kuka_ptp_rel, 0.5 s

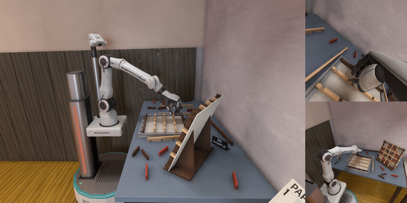R joints 21 0 116 25 33 -57, 612 -129 80, 9 -2 -100, 100 5 8, 10, tips 21 51 176, 34 82 178, 9 82 178, -14 61 80, -32 59 73. Torso joints 350. Base. Camera 504 -1375 554, -4 96 -29, 100 3 -3

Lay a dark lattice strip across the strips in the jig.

PTP_REL {A1 -9.58, A2 0.95, A3 -1.88, A4 4.91, A5 7.90, A6 -15.92}
GRIP(12.3)
SET_thumb({thumb_x -0.1, thumb_y -1.2, thumb_z 0.0})
SET_index({index_x 0.0, index_y 0.9, index_z 0.0})
SET_ring({ring_x 0.1, ring_y -2.0, ring_z 7.7})
SET_little({little_x 0.8, little_y -3.3, little_z 6.9})
